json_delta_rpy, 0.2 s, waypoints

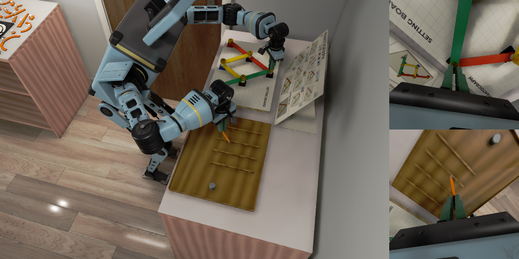R 492 -284 153, 5 -4 -100, -55 -83 0, 7. L 631 209 84, 0 0 -100, -54 84 0, 8. Base. Camera 652 -1076 1239, -20 56 -80, 96 28 -4

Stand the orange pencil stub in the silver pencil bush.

{"right": {"position": {"x": -18.3, "y": 55.1, "z": 6.4}, "rotation": {"roll": 5.2, "pitch": 8.0, "yaw": -0.2}, "grip": 0.04}, "left": {"position": {"x": 0.0, "y": 0.0, "z": -4.0}, "rotation": {"roll": -0.1, "pitch": 0.2, "yaw": 0.0}, "grip": 0.08}, "base": {"forward": 0.0, "left": -0.1, "turn_left": 0.0}}
